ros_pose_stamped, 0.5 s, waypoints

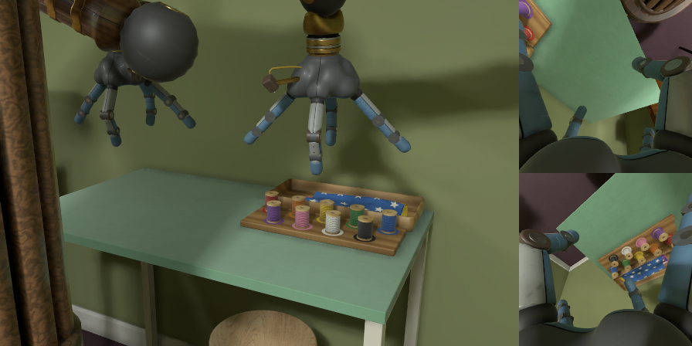R 443 -317 1029, 14 0 -99, 98 16 14, 129, tips 0 -75 179, 146 0 157, 0 74 179, -145 0 159. L 461 152 1029, 14 0 -99, -98 -16 -14, 130, tips 0 75 179, 146 0 157, 0 -75 179, -146 0 158. Base. Camera -413 -601 1232, 87 42 -27, 44 -90 0
right_pose: {position: {x: 0.4435, y: -0.3171, z: 1.0292}, orientation: {x: 0.648, y: 0.758, z: 0.045, w: 0.053}}
right_gripper: {position: 0.1294}
right_thumb: {thumb_x: 0.0000, thumb_y: -0.0746, thumb_z: 0.1791}
right_index: {index_x: 0.1461, index_y: -0.0001, index_z: 0.1575}
right_middle: {middle_x: 0.0000, middle_y: 0.0744, middle_z: 0.1793}
right_ring: {ring_x: -0.1445, ring_y: 0.0000, ring_z: 0.1590}
left_pose: {position: {x: 0.4611, y: 0.1516, z: 1.0292}, orientation: {x: -0.759, y: 0.648, z: -0.052, w: 0.046}}
left_gripper: {position: 0.1297}
left_thumb: {thumb_x: 0.0000, thumb_y: 0.0746, thumb_z: 0.1788}
left_index: {index_x: 0.1457, index_y: 0.0000, index_z: 0.1573}
left_middle: {middle_x: -0.0003, middle_y: -0.0747, middle_z: 0.1789}
left_ring: {ring_x: -0.1456, ring_y: 0.0000, ring_z: 0.1575}
base: {forward: 0.0000, left: 0.0000, turn_left: 0.000}

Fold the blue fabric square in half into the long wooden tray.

finished: true
